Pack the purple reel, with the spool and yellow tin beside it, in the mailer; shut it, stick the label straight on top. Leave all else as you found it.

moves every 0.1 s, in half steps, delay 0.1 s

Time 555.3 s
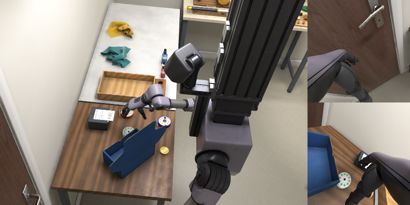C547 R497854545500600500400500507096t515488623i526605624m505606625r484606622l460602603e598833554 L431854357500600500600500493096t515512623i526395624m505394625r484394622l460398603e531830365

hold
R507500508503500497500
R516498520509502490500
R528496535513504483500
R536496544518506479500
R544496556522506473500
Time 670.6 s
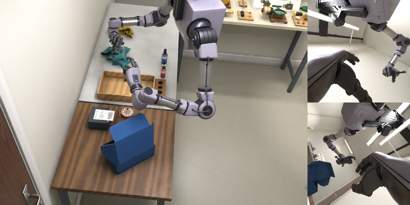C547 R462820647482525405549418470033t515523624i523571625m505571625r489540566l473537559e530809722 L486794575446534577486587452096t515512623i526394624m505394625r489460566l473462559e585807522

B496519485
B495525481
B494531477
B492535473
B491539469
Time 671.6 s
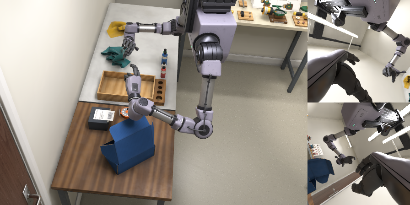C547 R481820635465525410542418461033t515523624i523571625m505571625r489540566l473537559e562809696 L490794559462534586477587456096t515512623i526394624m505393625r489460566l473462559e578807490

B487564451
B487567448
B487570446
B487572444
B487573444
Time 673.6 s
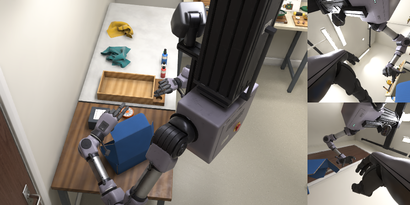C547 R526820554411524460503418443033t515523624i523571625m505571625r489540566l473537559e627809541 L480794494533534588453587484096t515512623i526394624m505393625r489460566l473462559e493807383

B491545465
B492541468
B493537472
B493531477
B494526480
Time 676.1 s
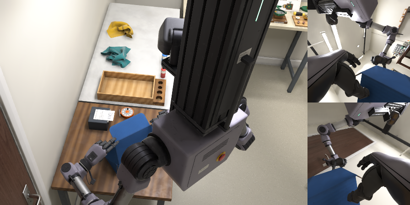C547 R524835516407534486475414456080t515499624i525594625m505594625r489540566l473537559e627814483 L471835480548534581451587493074t515496625i525408626m505407625r489460565l473463559e479817380

R468502501 L514504531t500502500m500499500
R471502496 L516502526
R476502492 L516502520
R480502492t502502501 L514502516t502499500
R485504495 L509504514
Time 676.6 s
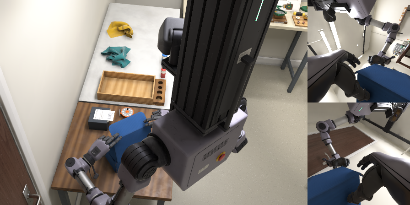C547 R516836516407534486475414456082t514498624i525594625m505594625r489540566l473537559e619817481 L474836487548534581450586493081t513502624i525406626m505406625r489460566l473462559e482819387

R489508500498500501500t502503501 L503506509t503498500
R491510505t502504501 L499508509
R491508510 L495510510
R490508512t502503500 L494508513t503497501
R490508512t502503500 L493508515
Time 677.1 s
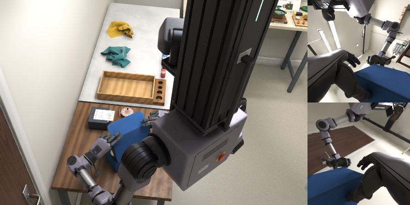C547 R513838516407534485475413457080t515499625i525594625m505594625r489540566l473537559e616819481 L475838490548534581450586493081t514502624i525406626m505406625r489460566l473462559e483819390

R488508515 L489510517
R487510517 L490512519
R484514521 L487512522t501497500
R483516523 L486516525500498500500t500497500
R480518527t500504501 L481520528
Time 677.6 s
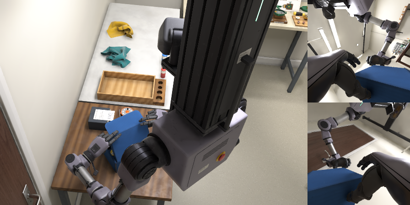C547 R510840520407534485475413457080t516499624i525594625m505594625r489540566l473537559e610819484 L472840494548534581450587493081t517501624i525406626m505406625r489460566l473462559e481819396

R479522529 L479524531t499498500
R479526529t499504500 L479524531
R480526527t499503500 L483526528t499499500
R487518517 L488518519
Rt499501500 Lt499499501
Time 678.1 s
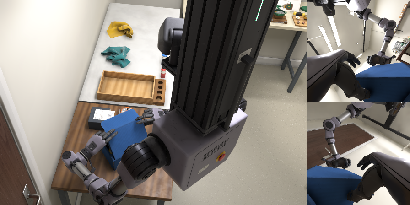C547 R505846527407534485475413457078t516501624i525594625m505594625r489540566l473537559e601819491 L467846501548534581450587493079t516500624i525406626m505406625r489460566l473462559e476817407

hold
hold
Rt500501500 L494496485491502499500
L489492470478502498500t501499500
Rt500500501 L492498462464504496500
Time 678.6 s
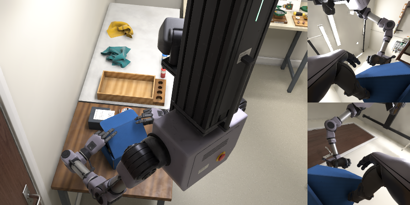C547 R505847528407534485475413457079t515501624i525594625m505594625r489540566l473537559e600819492 L466847502548536580450586491080t514500625i525406626m505406625r489460566l473462559e475816408

L500508466454504496500t501500500
Rt501500500 L505514468450506497500t500501499
Rt501500500 L505516466447506496500
L505516468447506496500t500501500
R503498501t502499500 L505516473450504497500t500501500
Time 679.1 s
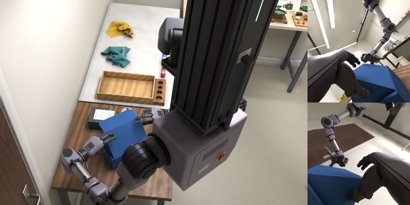C547 R505847528407534485475413457079t514500625i525594625m505594625r489540566l473537559e600819492 L466850492552562558452578460079t515500624i525406626m505406625r489460566l473462559e478818398

R520490514 L497526491463504497500
R536476529497498499500 L488534509478502498500
R532448539494492496500 L490524514
R513418542489486493500t499500500
R492404537486484490500
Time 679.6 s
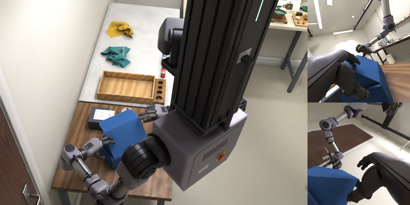C547 R510842533408535483475413458080t516499625i525594625m505594625r489540566l473537559e605817496 L465857489556574537453565441080t515501624i525406626m505406625r489460566l473462559e478818402

R478404532483482489500
R451416522483480489500
R422438509483480489500
R404468495484484491500
R399492486486486492500 Lm500501500
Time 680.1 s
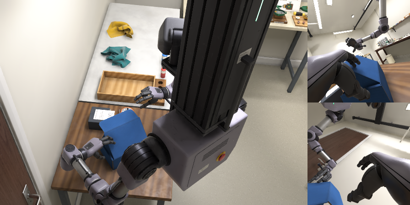C547 R501820539416540463472410466080t515499625i525594625m505594625r489540566l473537559e596813506 L465857489555575537452565441080t515501624i525406626m505405625r489460566l473462559e478818402

R398508478492490495500
R401516475494494496500
R413522472497496497500
R433522476
R465514485
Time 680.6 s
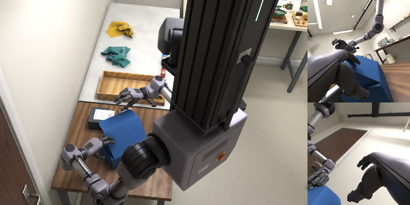C547 R476822533422540452471409471080t515499625i525594625m505594625r489540566l473537559e570810506 L465857489555575537452565441080t515501624i525406626m505405625r489460566l473462559e478818402

hold
R501500502
hold
hold
hold
R498516501 L498502501
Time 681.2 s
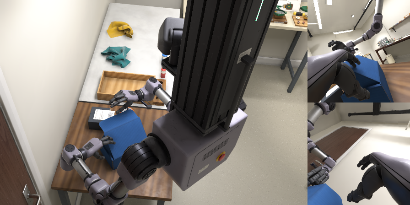C547 R472823531422540452471409471080t515499625i525594625m505594625r489540566l473537559e566809506 L465857489555575537452565441080t515501624i525406626m505406625r489460566l473462559e478818402

R496534500 L496502501m500501501
R496542500 L496502501
R497544499499500498500 L496502501
R497542499497500491500
R496542495496500482500 L498500501498500501500
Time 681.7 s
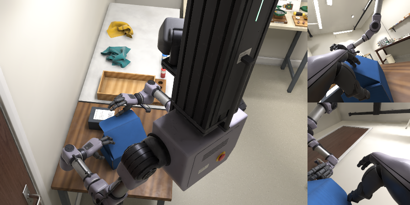C547 R471831531422540452471409471080t515499625i525594625m505594625r489540566l473537559e563806508 L465857489555575537452565441080t515501624i525406626m505405626r489460566l473462559e477818403

R497540492494500479500 L498500501
R498540490494500477500 Lm500501499
R500538487494500477500t501499499 L499502503498500501500m500501499
R501538485493500475500 L498504505
R503532484494500477500t502498499 L496506506498500501500m500499500
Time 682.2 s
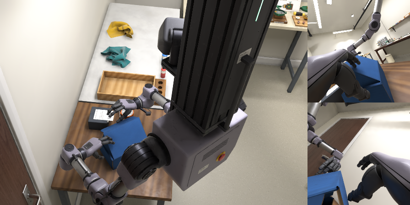C547 R471842529430551449455414476079t514501625i525594625m505594625r489540566l473537559e561806507 L464857489555575536452564440080t515501624i525406626m505407625r489460566l473462559e477817403

R505528483494500479500 L496506506496500501500
R505522483495500481500 L496504506
R505516485494498483500t503498500 L496504506
R505510490t503498501
R502504495499500496500t504498501
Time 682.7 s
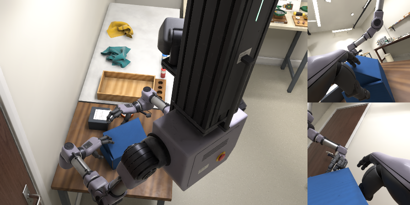C547 R472849525441560446440423479079t513500624i525594625m505594625r489540566l473537559e561808503 L463858491555576535451563439080t515501624i525406626m505405625r489460566l473462559e476817406

hold
Rt504498500 L500500500498500501500
hold
hold
R502504499499502498500 L499504503498502501500
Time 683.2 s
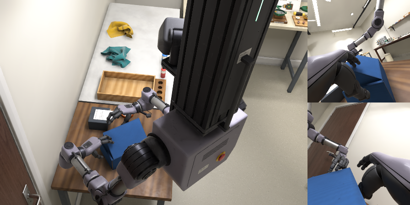C547 R472849525442561446439424480080t515499625i525594625m505594625r489540566l473537559e562809502 L463858491555576534451562439080t515501624i525406626m505405625r489460566l473462559e476817406

R500508500499502496500 L496506508
R499508503 L495508510496502501500m500502501
R498506505 L493510511494502502500
R498506505t504500500 L493510511
R496506506t504501500 L493512511494500502500m500502500
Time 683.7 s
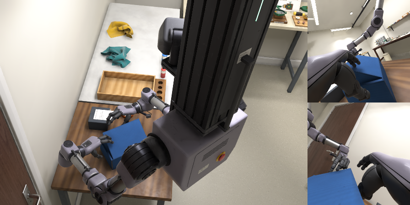C547 R472851525442562446438424480082t515497624i525594625m505594625r489540566l473537559e561808503 L462860492555577532449561439080t515501624i525406626m505405626r489460566l473462559e475816410

R495504508 L495512508494500502500
R495502510 L495512508494500502500
Rt503502500 L496510506
Rt503502500
R500500500
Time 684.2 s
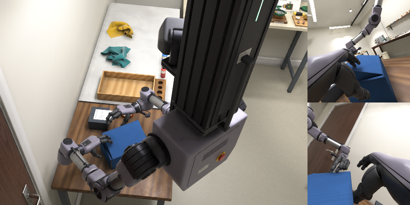C547 R471852527442562446438424480081t515498624i525594625m505594625r489540566l473537559e559805506 L461862494554579529448558438080t515501624i525406626m505405625r489460566l473462559e474815414

Rt503502501 Lm500503500
Rt503502501
R498498501t503503501 L499502503498500501500
R496500506 L494506507496506501500
R492500514t502502500 L490510512496510501500
R490496525 L490512514494510502500
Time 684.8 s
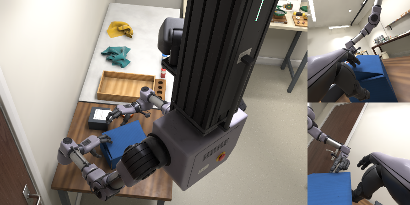C547 R471852527442562446438424480079t516500625i525594625m505594625r489540566l473537559e558804507 L460862495554579527447558438081t515501624i525406626m505405625r489460566l473462559e473814415

R492492531t499500500 L494514513494504502500
R499486532t498499500 L495518510492502503500m500503500
R507482530 L496520508
R514480527t498499500 L496518506494502502500
R521476522 L498516505494500502500
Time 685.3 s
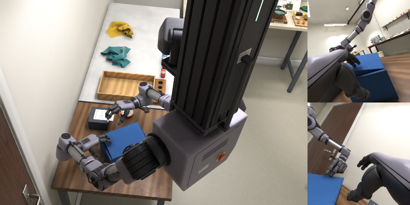C547 R470850535442562446438424481079t516500625i525594625m505594625r489540566l473537559e554795516 L458866497555581522443555439080t515501624i525406626m505406625r489460566l473462559e469810424

R527476520 L498516505495500504500
R528476519 L499518503495500504500
R532476518 L499516503494502502500
R537478518 L499516503494502502500
R540478517 L499516503
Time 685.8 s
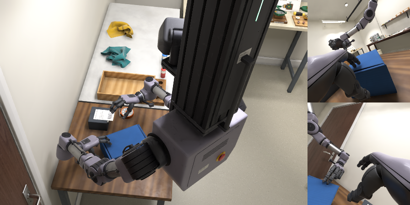C547 R476843540442562446437425480080t515499625i525594625m505594625r489540566l473537559e562801514 L458870498553583518441551437080t515501624i525406626m505406625r489460566l473462559e468807429

R536478517 L499516503495500504500
R525488510 L499512503m500501501
hold
L502508499498500501500m500505502
hold
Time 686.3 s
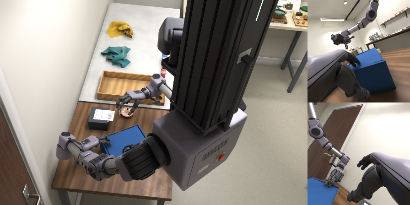C547 R483840543442562446437424480080t515499625i525594625m505594625r489540566l473537559e568804514 L457872498553583516440550437082t515501624i525406626m505403625r489460566l473462559e466805432

Lm500507501
Rt500501500i500498500m500498500 L504504500m500507501
R498504501500504500500t500504500i499494500m500495500 L508492497490496495500m500508501
R496508501502506499500t500508500i499491500m500492500 L509478495483494489500
R494512500504510499500t500510500i499490500m500490500 L510468488478490480500m500506500
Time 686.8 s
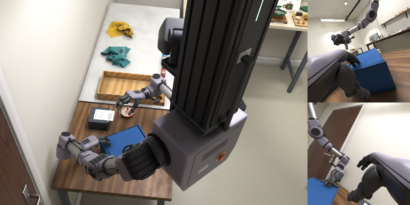C547 R483840544442562447437424481076t515501625i525591625m505592625r489540566l473537559e568805514 L458872498554583515442550436080t515501624i525406626m505406626r489460566l473462559e467805431

R490510502506512498500t500510500i499490500m500489500 L510464486474486476500m500499500
R490514502506512498500t500510500i499490500m500489500 L512464481469484469500m500496499
R490518502506514498500t500510500i499489500m500489500 L514466480465484464500m500495499
R487518505506516500500t500510500i499493500m500490500 L514466480465482462500
R487518505508518499500t500509500i500495500m500495500 L512466481465482462500
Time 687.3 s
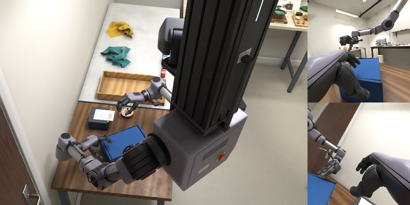C547 R481843544438565455434426484044t515516625i523575625m505575625r489540566l473537559e570808510 L461863494571571504461543419079t515501624i525406626m505407625r489460566l473462559e469810423

R484520504509520497500t500503500i500496500m500496500 L509466479465482462500
R482520504509522497500i500499500m500499500 L506466483465482462500
R482522504509522497500t500504499i500497500m500496499r500500499 L502466482463480463500
R484524504510524498500t500502500i500499500m500499500r500501500 L500466483463480463500
R482522502510524498500t500503500i500498500m500499500r500501500 L500466483465482464500
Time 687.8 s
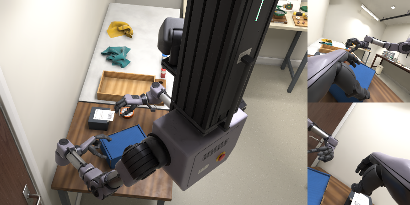C547 R477849546433569472430429491030t515523625i522569625m505568625r489540566l473537559e571812503 L464853489590544499487523403080t515501624i525406626m505406625r489460566l473462559e471813414

R482522502509522497500t500501500i500501500m500501500r500500501 L498464482465482464500
R482520504509520497500t500500499m500501500 L496462482465482462500
R484518504508518497500t500499500i500501500 L495462481465482462500
R488518502508518497500t500499500 L494462479465482462500
R488516502506516500500 L494462477465482464500
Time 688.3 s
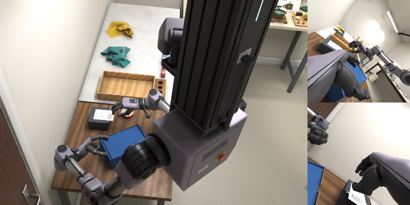C547 R472854548431572490428431499028t515526624i522569625m505568625r489540566l473537559e570815495 L464842485599513505506492400080t515501624i525406626m505406625r489460566l473462559e472816401

R490514502506514500500 L494464477469482467500
R492510503506512498500 L494468479472484470500
R494508500506510498500 L495474481478488474500
R494506502504508499500 L494480485482492481500
R497504503 L497488492
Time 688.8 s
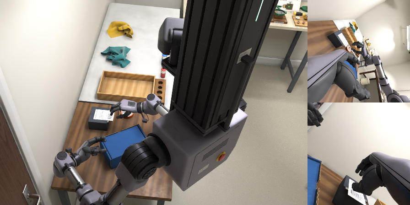C547 R470857549432573502427432504029t515525624i522569625m505568625r489540566l473537559e569816489 L462832479597488519514463408080t515501624i525406626m505406625r489460566l473462559e472815387

R498502501500502500500 L499496498497498497500
hold
hold
hold
Lt517490502i501492498m500496501r500500501
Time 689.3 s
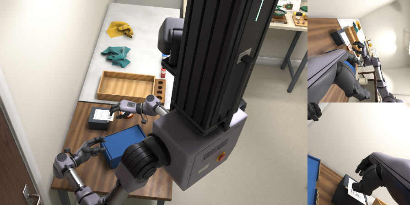C547 R469858549432573504427432505029t515525624i522569625m505568625r489540566l473537559e569816489 L462830479596485522514458410080t515501624i525406626m505406625r489460566l473462559e472815384

Lt544468496i503476492m500483500r500501516l500501506
Lt555441479i504464483m500459491r499475547l499493528
Lt537424460i504462475m500453482r494423547l492458544
Lt501428455i503476480m500468483r492403516l484422522
Lt483454470r493422482l484425494
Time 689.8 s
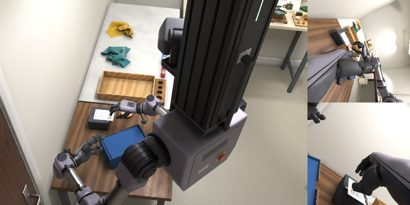C547 R469858549432573504427432505029t515525624i522569625m505568625r489540566l473537559e569816489 L462831479596485522514459410062t576444605i529368609m505365618r487433616l472453591e472815384

Lt482479488i500496496m500491491
Lt489493497r499490490l497489491
Lt494497499r500498497l499497497 B501499500
Li500499499m500499499 B504491501
Li500499498r500499499 B510480502
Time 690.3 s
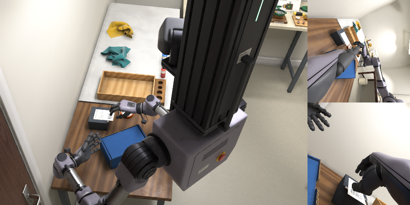C547 R469858549432573504427432505029t515525624i522569625m505568625r489540566l473537559e569816489 L462831479596485522514459410031t557397575i530356597m505347602r480356598l456379587e472815384

B514471502
L501500504 B514472502
Li500499498 B509482501
Li500499498
Li500498497
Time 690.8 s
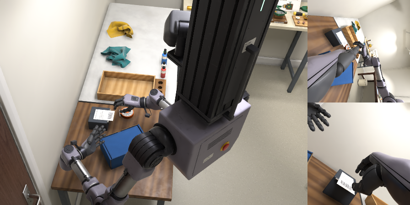C547 R474858561432573504427432504029t515525624i522569625m505568625r489540566l473537559e574816500 L467831490596485522514459410029t556396575i530358599m505346602r480355597l456378585e477815395

Li500498497
hold
hold
R498516501
R499530503
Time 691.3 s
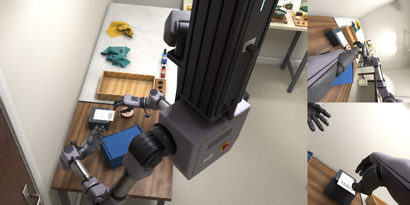C547 R474858560432573504427432504029t515525624i522569625m505568625r489540566l473537559e573816500 L466831489596485522514459410029t556396575i530359600m505346602r480355597l456378585e477815395

R499542503
R497542503
R488538502
R478532504
R471524502
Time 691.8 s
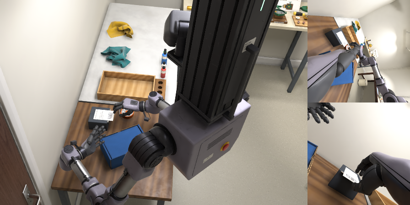C547 R472867560432573504427432504029t515525624i522569625m505568625r489540566l473537559e571814506 L467831489596485522514459410029t556396575i530359600m505346602r480355597l456378585e477815395

R469518503
R473514501
R479510501
R489506500
hold
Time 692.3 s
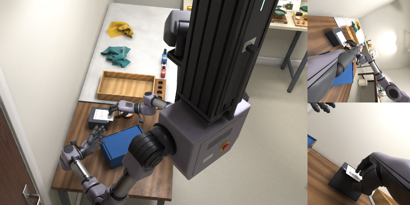C547 R465872561432573504427432504029t515525624i522569625m505568625r489540566l473537559e563806515 L466831489596485522514459410029t556396575i530359600m505346602r480355597l456378585e477815395

hold
hold
Rt500503500i500496500m500497500
Rt500505500i500495500m500495500
Ri500495500m500495500
Rt500504500i499495500m500495500
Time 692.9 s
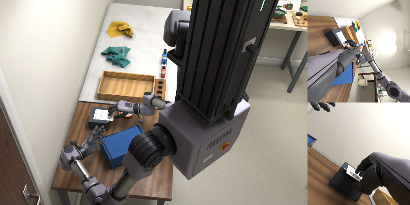C547 R465872561432573504427432504023t515527624i522566625m505566625r489540566l473537559e562805516 L466831489596485522514459410029t556396575i530359600m505346602r480355597l456378585e477815395

Rt500504500i500495500m500495500
Ri499494500m500495500
Rt500504500i499494500m500495500
Rt500504500i499494500m500495500
Rt500504500i499494500m500495500
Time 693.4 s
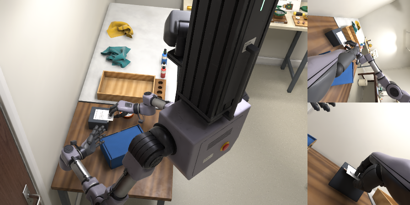C547 R465872561432573504427432504010t515533624i521557626m505558625r489540566l473537559e562805516 L466831489596485522514459410029t556396575i530359600m505346602r480355597l456378585e477815395

Rt500506500i500497500m500500499
Rt500505498i500497498m500497498r500500499
Rt501509497i500495497m500495497r500500497l500500499
R498500501t501507497l500500498
Rt501508498i500496499m500496499r500500497l500500497
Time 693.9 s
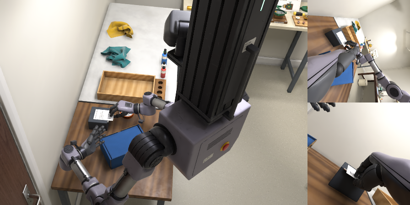C547 R465872561432573504427432504006t515534625i521554625m505556625r489540565l473537559e562806515 L466831489596485522514459410029t556396575i530359600m505346602r480355597l456378585e477815395

Rr500500497
Rr500501498l500501498
hold
R498498501t501509497i500496498m500496498r500501499l500501499
R500486500t501510497m500495498r500501498l500501498
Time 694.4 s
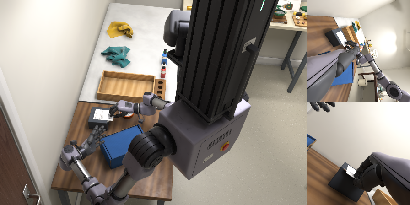C547 R465872561431573504427431504005t515534624i521553625m505556625r489541561l473538555e562806515 L466831489596485522514459410029t556396575i530359600m505346602r480355597l456378585e477815395

R500476500
R500472500t500509497i499493498m500495498r500500498l500501498
R500468500i499492497r500500498
R502458499501502502500t501509497i499491497m500495498r500501498l500501498
R502448499501502504500r500501498
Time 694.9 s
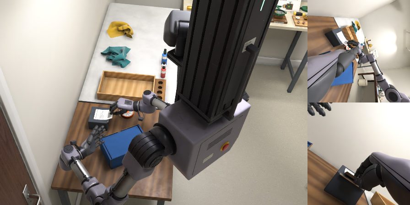C547 R465866561432573504427432504000t515540623i521551625m505552624r488542558l472540553e564810509 L466831489596485522514459410029t556396575i530359600m505346602r480355597l456378585e477815395

R502440499500500506500
R500432500500500506500t501509497r500500499
R500432500501500508500
R499438498501500508500
R500448500500500506500
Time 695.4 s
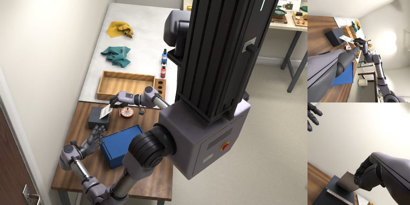C547 R465850561428570505430428504000t515540623i521551625m505552624r488543556l472540551e568814501 L466831489596485522514459410029t556396575i530359600m505346602r480355597l456378585e477815395

R500464500500500504500
hold
R500496500
hold
hold
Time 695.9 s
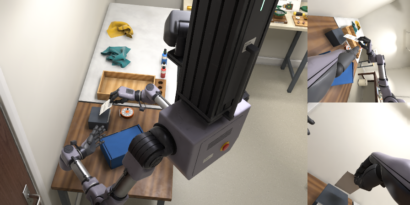C547 R465842561426567505433426504000t515540623i521551625m505552624r488543556l472540551e568815499 L466831489596485522514459410029t556396575i530359600m505346602r480355597l456378585e477815395

R511500483499494503500
R525500463500486504500
R540502441498478507500
R544502428496474508500
R550504416495472508500
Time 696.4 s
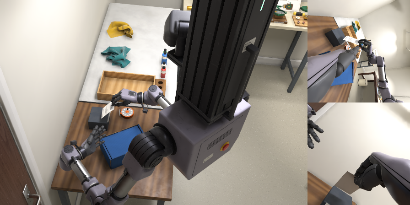C547 R469842554424565498435424499000t515540623i521551625m505552624r488543556l472540551e573817497 L466831489596485522514459410029t556396575i530359600m505346602r480355597l456378585e477815395

R551506413497470510500
R552506410497470510500
R552506410497470510500
R549510414495470508500
R547512421495472508500
